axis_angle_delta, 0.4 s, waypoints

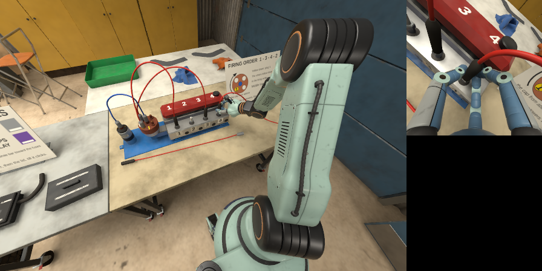R 556 -115 135, 75 34 -57, 38 -92 -6, 10, tips 0 -23 152, 10 4 144, 0 5 141. Base. Head -20 55. Camera 37 185 697, 54 -20 -82, -34 -94 0

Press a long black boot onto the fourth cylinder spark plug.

position: -0.2 0.2 -0.6; rotation: 0.00 0.00 -1.00 12.9; gripper: 0.0; thumb: 0.0 2.1 -0.8; index: -1.6 -1.1 -1.1; middle: 0.8 -1.2 -0.8
base: 0.0 0.0 0.0
